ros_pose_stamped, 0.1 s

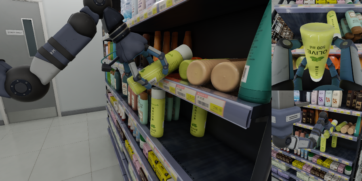R 645 -5 1171, 62 -1 -79, 56 70 43, 81, tips 0 -48 146, 47 2 146, 2 49 146, -49 -2 146. Base. Camera 438 -413 1252, 34 90 -28, 94 -35 -1
pose: {position: {x: 0.6451, y: -0.0047, z: 1.1706}, orientation: {x: 0.366, y: 0.872, z: 0.122, w: 0.302}}
gripper: {position: 0.0807}
thumb: {thumb_x: 0.0000, thumb_y: -0.0475, thumb_z: 0.1464}
index: {index_x: 0.0466, index_y: 0.0023, index_z: 0.1463}
middle: {middle_x: 0.0020, middle_y: 0.0492, middle_z: 0.1463}
ring: {ring_x: -0.0494, ring_y: -0.0020, ring_z: 0.1464}
base: {forward: 0.0000, left: 0.0000, turn_left: 0.000}

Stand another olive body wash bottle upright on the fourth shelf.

pose: {position: {x: 0.6446, y: -0.0047, z: 1.1704}, orientation: {x: 0.366, y: 0.871, z: 0.123, w: 0.304}}
gripper: {position: 0.0657}
thumb: {thumb_x: 0.0000, thumb_y: -0.0388, thumb_z: 0.1449}
index: {index_x: 0.0342, index_y: -0.0018, index_z: 0.1439}
middle: {middle_x: -0.0069, middle_y: 0.0317, middle_z: 0.1433}
ring: {ring_x: -0.0323, ring_y: 0.0070, ring_z: 0.1434}
base: {forward: 0.0001, left: 0.0001, turn_left: 0.000}
